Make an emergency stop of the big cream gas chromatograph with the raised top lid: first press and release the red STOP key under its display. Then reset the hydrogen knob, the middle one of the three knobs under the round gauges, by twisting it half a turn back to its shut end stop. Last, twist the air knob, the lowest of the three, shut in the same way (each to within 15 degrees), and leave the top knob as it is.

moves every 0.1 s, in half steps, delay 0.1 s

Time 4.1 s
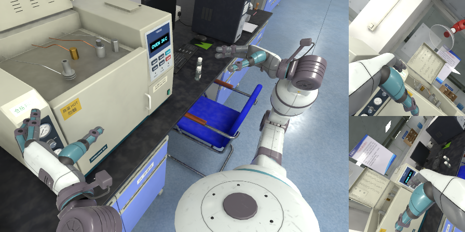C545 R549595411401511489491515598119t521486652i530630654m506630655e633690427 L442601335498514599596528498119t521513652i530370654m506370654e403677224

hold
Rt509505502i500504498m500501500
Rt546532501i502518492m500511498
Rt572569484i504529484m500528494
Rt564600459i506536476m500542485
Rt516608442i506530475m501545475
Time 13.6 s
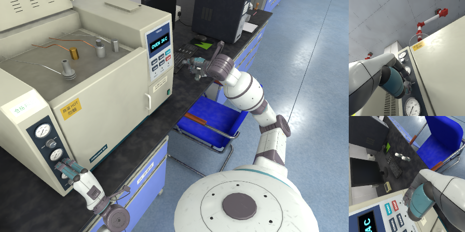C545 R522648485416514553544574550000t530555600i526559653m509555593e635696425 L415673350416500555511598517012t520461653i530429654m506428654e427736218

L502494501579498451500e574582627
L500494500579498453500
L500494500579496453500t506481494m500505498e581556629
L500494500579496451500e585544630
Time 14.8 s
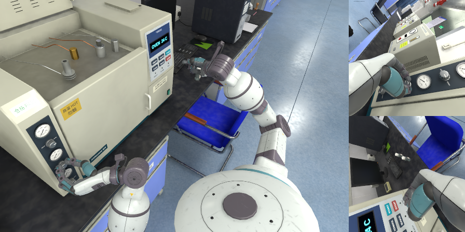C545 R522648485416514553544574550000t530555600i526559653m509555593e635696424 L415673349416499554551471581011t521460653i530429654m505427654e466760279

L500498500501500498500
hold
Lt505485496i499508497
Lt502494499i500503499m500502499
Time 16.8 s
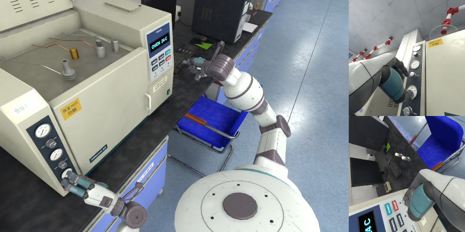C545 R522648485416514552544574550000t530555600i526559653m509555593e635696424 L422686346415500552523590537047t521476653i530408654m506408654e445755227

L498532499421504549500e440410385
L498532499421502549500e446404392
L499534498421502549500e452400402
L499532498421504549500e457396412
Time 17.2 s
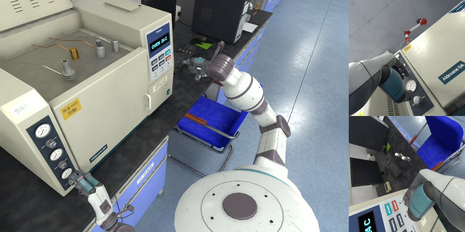C545 R522648485416514553544574550000t530555600i526559653m509555593e635696424 L423693346415500552489598482047t521476653i530408654m506408654e433738205

L496534499421504547500e460396423
L497530497421504547500e465394437
L497530497421502547500e465392451
L499526498428502543500e467400468
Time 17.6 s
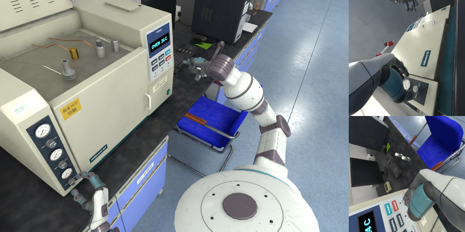C545 R522648485416514553544574550000t530555600i526559653m509555593e635696424 L422699346415499553459565436047t521476653i530408654m506408654e425719190

L499524498439502535500e469412484
L499518498452502526500
L498512499464502517500
R500498500 L498506499479502509500
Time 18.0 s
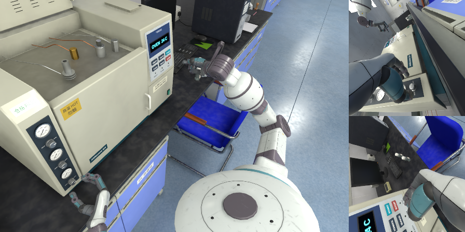C545 R522648485416514553544574550000t530555600i526559653m509555593e635696424 L422704346415498553448524418047t521476653i530408654m506408654e419702186

hold
L500500500498500499500
hold
hold
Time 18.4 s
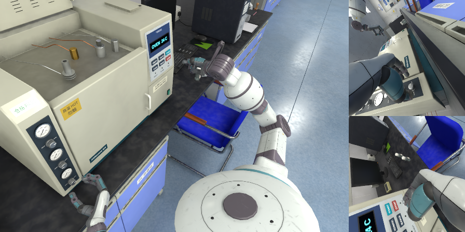C545 R522647485416514553544574550000t530555600i526559653m509555593e635696424 L422704346416500554447517417047t521476653i530408654m506408654e417698186

L495500505t500499500m500501500
L489498510t500496500i499504500m500504500
L482498514t500495500m500505500
L477500515i500504500m500505500
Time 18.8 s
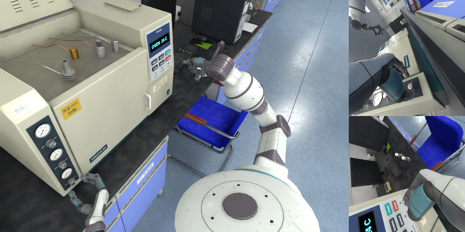C545 R522647485416514553544574550000t530555600i526559653m509555593e635696424 L421704347416500554447517417043t521474653i530410654m506411654e417698187

L476502514t500496500i500504500m500505500
L480500513t500497500i500504500m500505500
L485500508t500496500i500504500m500505500e494492507
L490500506t500496500i500504500m500505500
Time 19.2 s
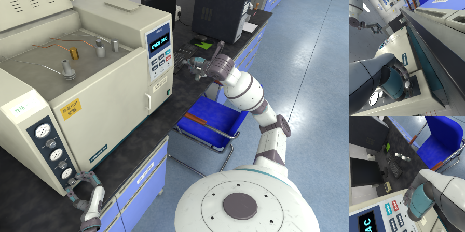C545 R522647485416514553544574550000t530555600i526559653m509555593e635696425 L416704350416500554447517417033t521470653i530415654m506417654e416698189

Lt500496500i500504500m500505500
L498500501t500496500i500504500m500505500
Lt500496500i500504500m500505500
Lt500496500i500504500m500505500
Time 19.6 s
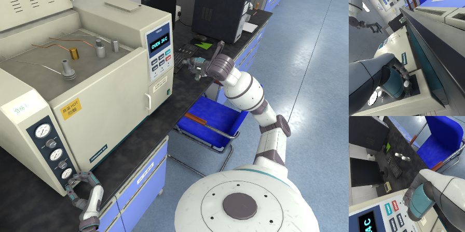C545 R522647485416514553544574550000t530555600i526559653m509555593e635696425 L415704350416500554447517417023t521465653i530420654m506423654e416697189

Lt500496500i500505500m500505500
Lt500501500i500505500m500505500
Lt500501500i500505500m500505500
Li500505500m499500500
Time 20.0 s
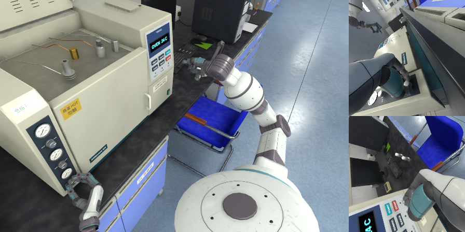C545 R522647485416514553544574550000t530555600i526559653m509555593e635696425 L415704350416500554447517417017t521464653i530425655m506428655e416697189

Lt500494499i500502499m500501499
Lt501487497i500504498m500502498
L498500499502500499500i500504498
L500500500510500494500t501491498
L501500502520500487500t501490497i500506498m500503499
